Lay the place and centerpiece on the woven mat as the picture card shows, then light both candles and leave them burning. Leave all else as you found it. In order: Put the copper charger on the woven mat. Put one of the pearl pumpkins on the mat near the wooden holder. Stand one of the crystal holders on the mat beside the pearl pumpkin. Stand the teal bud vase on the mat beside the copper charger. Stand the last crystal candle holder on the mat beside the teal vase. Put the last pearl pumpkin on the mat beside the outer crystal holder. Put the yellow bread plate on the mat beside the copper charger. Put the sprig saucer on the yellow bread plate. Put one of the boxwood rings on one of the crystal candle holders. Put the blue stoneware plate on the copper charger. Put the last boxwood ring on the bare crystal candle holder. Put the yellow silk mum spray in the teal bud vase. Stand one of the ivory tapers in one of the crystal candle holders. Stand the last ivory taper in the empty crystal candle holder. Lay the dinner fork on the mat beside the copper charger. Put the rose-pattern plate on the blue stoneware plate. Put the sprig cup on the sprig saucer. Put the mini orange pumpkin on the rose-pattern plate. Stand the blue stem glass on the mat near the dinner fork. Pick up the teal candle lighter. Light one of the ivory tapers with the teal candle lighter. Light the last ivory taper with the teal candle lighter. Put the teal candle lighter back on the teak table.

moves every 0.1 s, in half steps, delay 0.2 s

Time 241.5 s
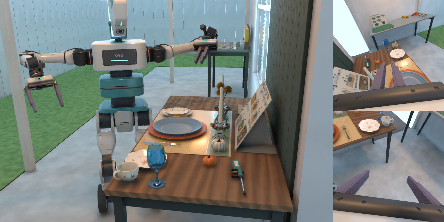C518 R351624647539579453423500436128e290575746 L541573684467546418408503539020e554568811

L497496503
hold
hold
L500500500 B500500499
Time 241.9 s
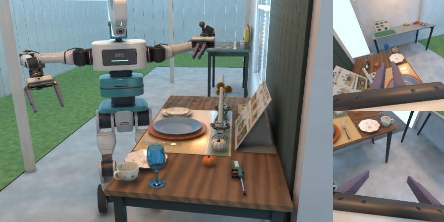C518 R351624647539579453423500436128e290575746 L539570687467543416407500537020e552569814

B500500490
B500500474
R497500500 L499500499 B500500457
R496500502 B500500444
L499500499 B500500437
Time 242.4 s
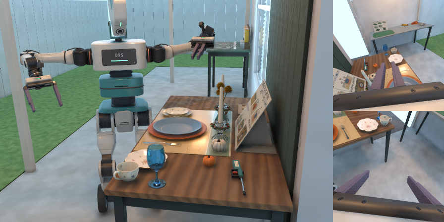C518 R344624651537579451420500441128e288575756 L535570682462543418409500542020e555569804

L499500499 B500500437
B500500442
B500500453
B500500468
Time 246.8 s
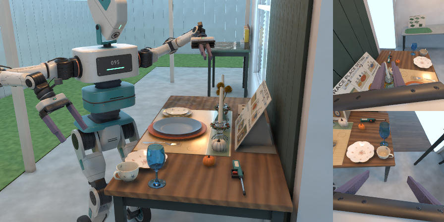C518 R417624556558579480468500405128e317575605 L556570690516543411402500482020e497569807

B500500580
B500500578
B500500576
B500500573
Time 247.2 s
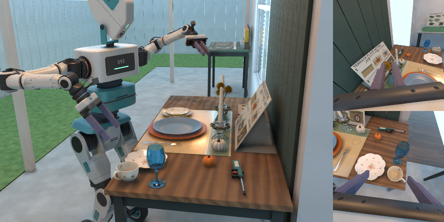C518 R454625562561579496492500400128e345575585 L556570726538543418409500458020e470569824

B500500569
R499500499 B500500564
B500500560
B500500556
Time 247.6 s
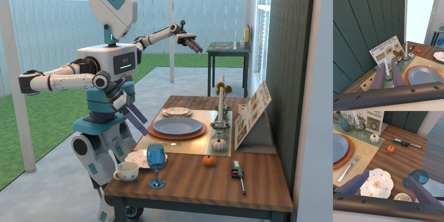C518 R485624575561579509514500401128e372575573 L548570757555543428421500439020e443569834

B500500551
B500500545
R499500499 B500500539
L501500499 B500500533
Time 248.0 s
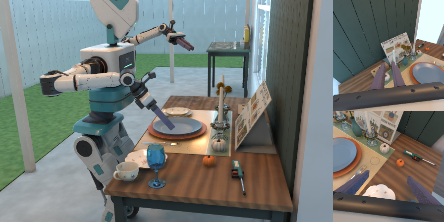C518 R505624589559579519530500405128e393575569 L537570779566543438432500427020e423569837

B500500527
L501500499 B500500520
R499500499 B500500514
L500500497500502500500 B500500507
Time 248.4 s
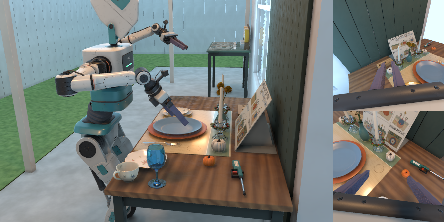C518 R516625598556579524539500408128e405575567 L530570790572543445439500421020e411569838

hold
hold
hold
hold
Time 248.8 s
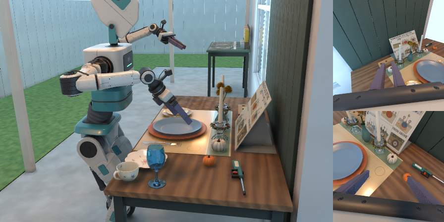C518 R518624600556579525541500409128e406575567 L528570792572543445440500420020e410569838

R507510501511498503460
R513522501524496507460
R503536494537500510460
R486544486547508514500
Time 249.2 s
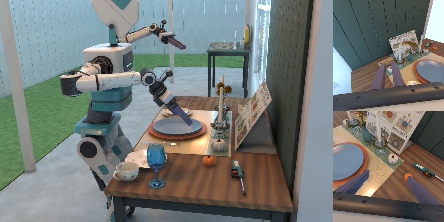C518 R519627600554578533542509410128e408576567 L529570792572543445440500420020e410569838

R458546474548516516460
R436546466546522519460
R421544464541524520460
R416542464537526522465
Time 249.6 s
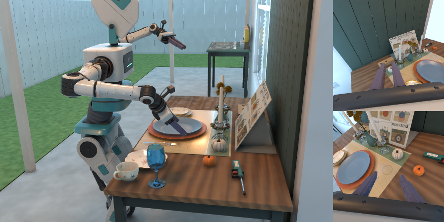C518 R513636596549570552532541415065e407576567 L529570792572543445440500420020e410569838

R414540462536526520500
R413538461534526519500
R413536461533528518500e462492511
R413534464530530518500e464492512
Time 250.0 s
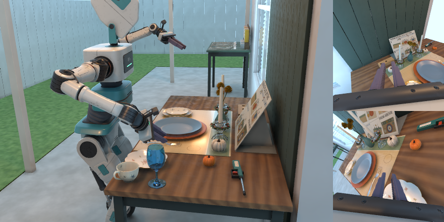C518 R492646586551560562505570428020e395572570 L529570792572543445440500420020e410569838

R414534465527530515500e466492512
R413534464527532512500e469494512
R413530461526534511500e466492515
R411530462523534511500
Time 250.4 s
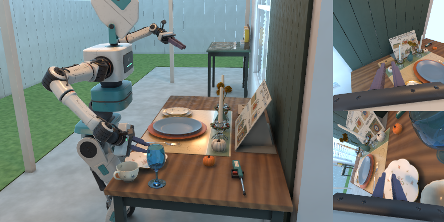C518 R473653578559552561481583447020e387571573 L529570792572543445440500420020e410569838

R416528464520534508500
R421526466517532508500
R440518476511524505500
R461512485507516504500
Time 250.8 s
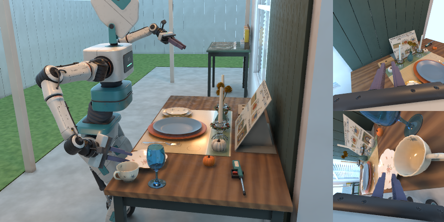C518 R454659569571547552464588468020e381570575 L529570792572543445440500420020e410569838

R480506492
R494502497501502501500
hold
hold
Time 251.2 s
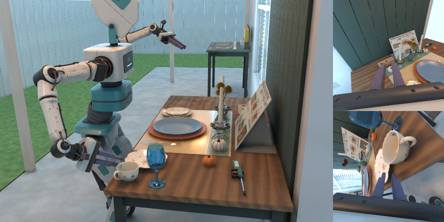C518 R449661567574547548461588474020e379570576 L529570792572543445440500420020e410569838

R516510510
R529520519
R533520523
R530516521
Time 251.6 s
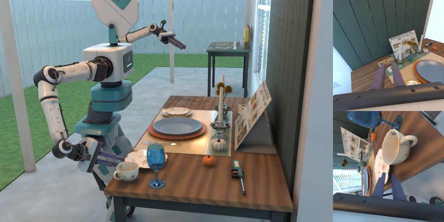C518 R452663569574547548461588474020e381571575 L529570792572543446440500420020e410569838

R526510516
R520506514
R517504511
R517506511
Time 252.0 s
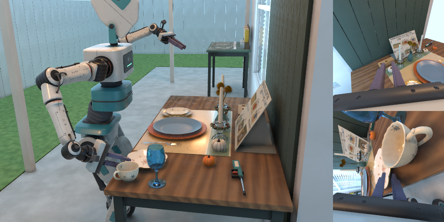C518 R458666573574547548461588474020e382572574 L529570792572543446440500420020e410569838

R517504511
R514504508500500500480
R510502507
R506502506
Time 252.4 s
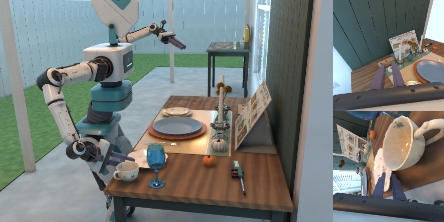C518 R461667575574547548461588474020e384573574 L529570792572543446440500420020e410569838

hold
hold
hold
hold
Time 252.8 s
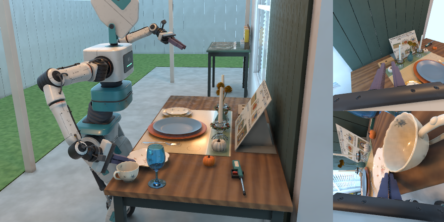C518 R462667576574547548460588474004e384573574 L529570792572543446440500420020e410569838

hold
hold
hold
R500496500
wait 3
R500478500500500500500
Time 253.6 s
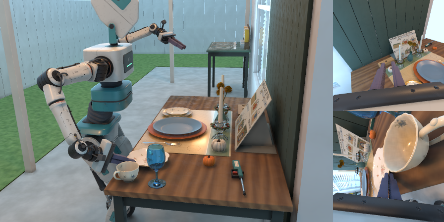C518 R462667576574548548460588474004e384572574 L529570792572543446440500420020e410569838

R500456500497500503500
R509444508497502503500
R519440521e467468523
R536434537501504499500e469472523
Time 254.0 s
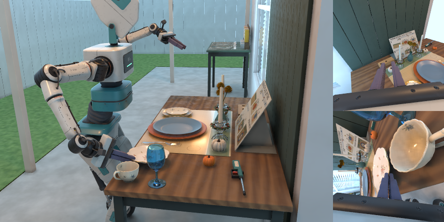C518 R463660576572551547457586472004e379567577 L529570792572543446440500420020e410569838

R551434551
R557440568503500497500
R557452579503494497500
R556460586503488497500
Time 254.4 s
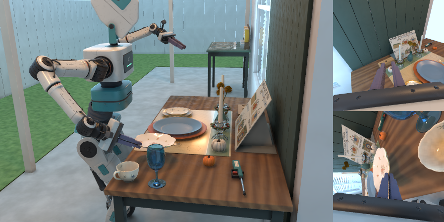C518 R472646587573551545456586473004e375560581 L529570792572543446440500420020e410569838

R554468591503484497500
R555476594503484497500
R553478595503482497500
R552478596501480499500
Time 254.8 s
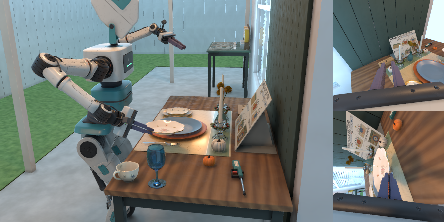C518 R484640607568551553459586469004e380558578 L529570792572543446440500420020e410569838

R550480595501480499500
R550484595503480497500
R549490596503478497500
R548504598501474499500
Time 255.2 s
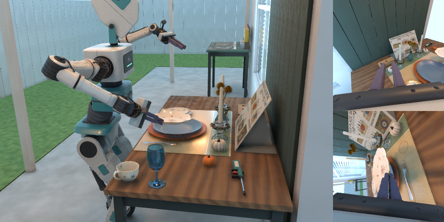C518 R495636628559551562465586463004e394562572 L529570792572543446440500420020e410569838

R545518598503472497500
R540534594503470497500
R533546590503466497500
R526556580503466497500e588606518
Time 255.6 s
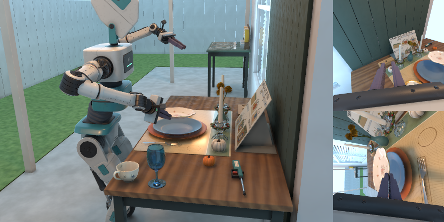C518 R504641650544551574473586457004e412581567 L529570792572543446440500420020e410569838

R517562569501468499500
R512548551501476499500
R505532532501486499500
R502516516501494499500
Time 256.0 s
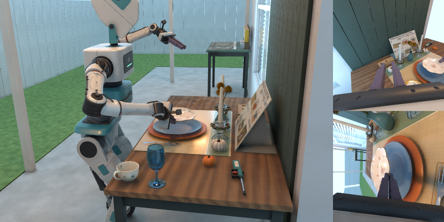C518 R509653665525551583485586452004e429601572 L529570792572543446440500420020e410569838

hold
hold
hold
R500510497
R497522494
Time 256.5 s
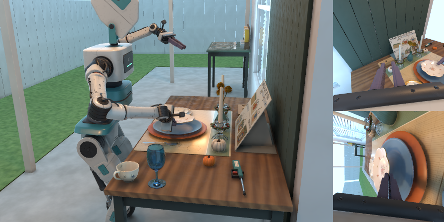C518 R509655667523551583486586451004e431603573 L529570792572543446440500420020e410569838

R496530493504500498500
R497530494
R497524497
R500516500499500499510
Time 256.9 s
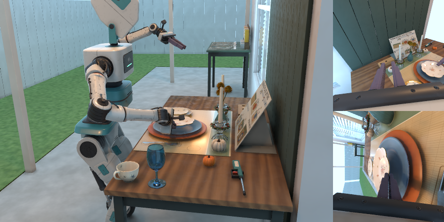C518 R508661665523550584487587452004e430606574 L529570792572543445440500420020e410569838

R500510500499500501509
hold
R499502499500500500500
hold
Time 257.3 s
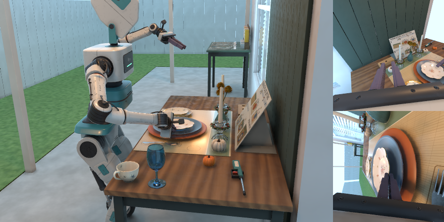C518 R508664665523550583486587452004e430607574 L529570792572543446440500420020e410569838

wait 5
R501500499
hold
hold
hold
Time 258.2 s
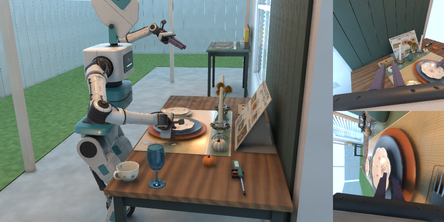C518 R508664665523550583487586452013e430607574 L529570792572543446440500420020e410569838

R498500496493500502500
R497498489486500503500
R494494480483500506500
R492492476485500505500
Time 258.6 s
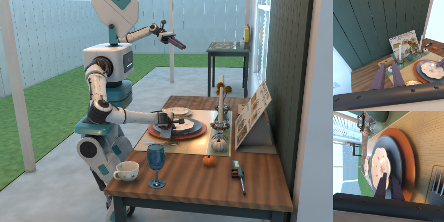C518 R508664664522555581486584447013e431605574 L529570792572543446440500420020e410569838

R492490473486500503500
R492486473489500503500
R492478470
R492472465496498499500
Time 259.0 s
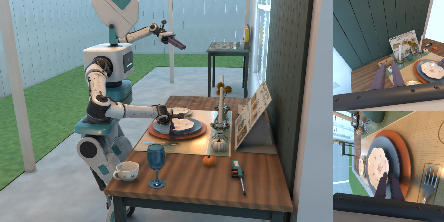C518 R506661658521564574483577439013e430599572 L529570792572543446440500420020e410569838

R495478451490498493500
R500488439483496486500
R500492425476496482500
R494492414471496481500
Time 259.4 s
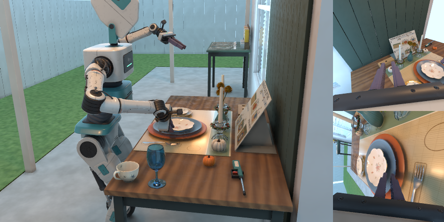C518 R505657648523568569488573433013e424593569 L529570792572543445440500420020e410569838

R484490407471494481500
R474490406470494482540
R467490405467494482540
R461490405467494482540
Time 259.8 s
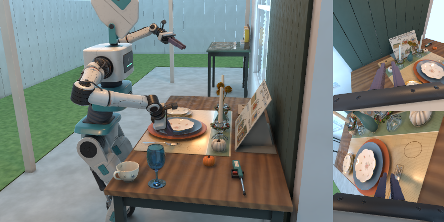C518 R502655628532578554501557418013e413581567 L529570792572543445440500420020e410569838

R457490403468494484540
R455490402467494485540e437436520
R454488403467494485540
R455488405467494485540
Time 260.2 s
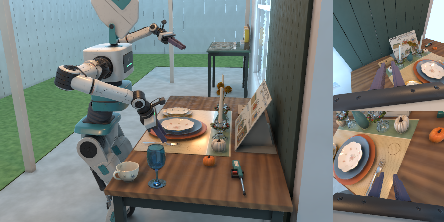C518 R493653606540584535511534407052e398565570 L529570792572543445440500420020e410569838

R454488403467494485540
R455486402468494484540
R454486403470494485532
R450486405473494488500
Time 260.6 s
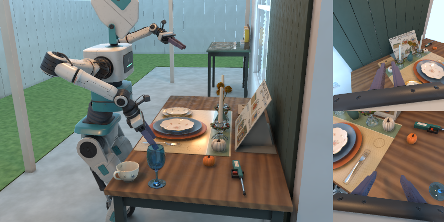C518 R484650585550585517518509402099e385554577 L529570792572543445440500420020e410569838

R443486407480492492500e439510533
R438486408484492496500e438528530
R434488415492490500500e454532522
R430490422499490504500
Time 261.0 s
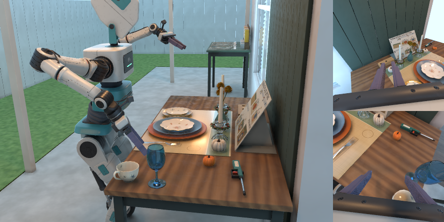C518 R472646564556583506523491403112e372555584 L529570792572543445440500420020e410569838

R429490430504490507500
R432492438510490510500
R447494455510492510500
R465496470507496507500
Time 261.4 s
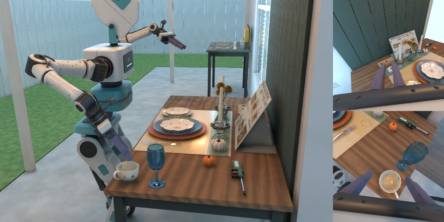C518 R456644549551585513531496405112e368561585 L528570792572543445440500420020e410569838

R483498486504498504500
hold
R500500500
hold
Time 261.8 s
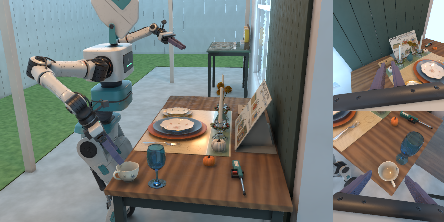C518 R452643545548586517533500406112e369562584 L529570792572543445440500420020e410569838

R501502499
R509516503
R516532507
R523542508
R527546509
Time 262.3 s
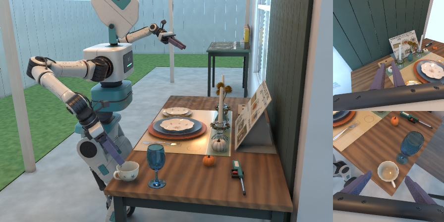C518 R453646545548586517533500406112e371562583 L529570792572543446440500420020e410569838

R527548509
R524546509
R519534507
R513520504500500500474
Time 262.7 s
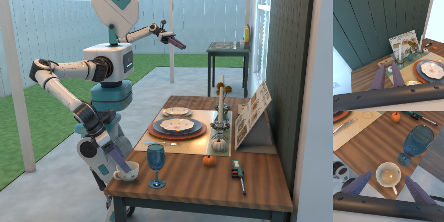C518 R458656547548586517533500406112e375565579 L529570792572543446440500420020e410569838

R506510503
R504506501
hold
hold
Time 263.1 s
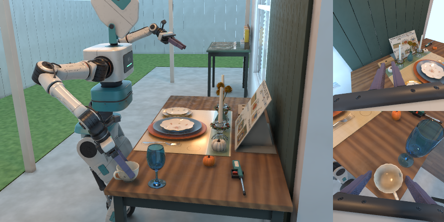C518 R461660548548586517533501406095e377566578 L529570792572543446440500420020e410569838

R500502500500500500495
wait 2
R501482501
R504462507499498501500e485494510
R516460529499488501500e490494507
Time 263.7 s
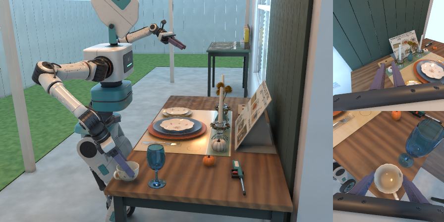C518 R461659548548586517533500406089e377566578 L529570792572543446440500420020e410569838

R527470553500478500500
R539480575501470499500
R544482587501464499500
R547482595500462500500
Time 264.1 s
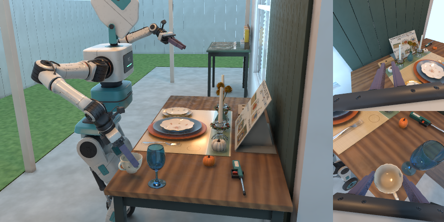C518 R466652559545586523546500411089e377565579 L529570792572543446440500420020e410569838

R546482597500464500500
R543486599501468499500
R542488601501472499500
R541490602501478499500
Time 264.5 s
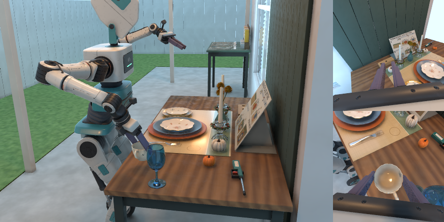C518 R476649580537586535568500427089e383565575 L529570792572543446440500420020e410569838

R538492602501482499500e532518484
R534494604500486500500
R532494605500490500500
R529498605503492500500
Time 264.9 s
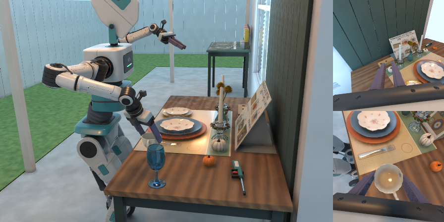C518 R484647603532586539578500438089e391568571 L529570792572543446440500420020e410569838

R529498605503492500500
R529498605500494500500
R529498605500494500500
R529498605501494499500
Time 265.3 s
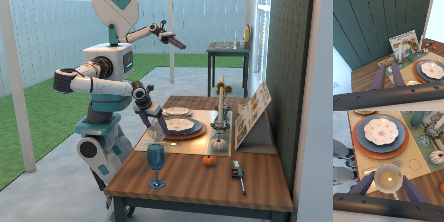C518 R490647623529586541582500442089e400572569 L529570792572543446440500420020e410569838

R528498604501494499500
R531498604501494499500e603544507
R531498604500494500500e614540517
R529498605500492500500e617538528
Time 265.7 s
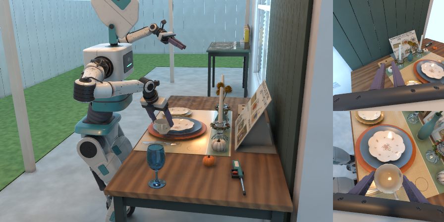C518 R497647649527586543584500446089e425584568 L529570792572543446440500420020e410569838

R529498605503492500500e613538541
R529498605503494500500e609530548
R528498604500494500500e608528561
R528498604500494500500e601526571
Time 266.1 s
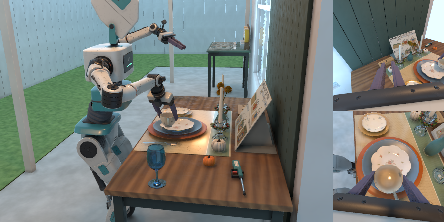C518 R503647673525586545587501451089e450592577 L529570792572543446440500420020e410569838

R529496605501494499500e592520577
R529498605501494499500e584516583
R527498605501496499500e576512589
R524500606
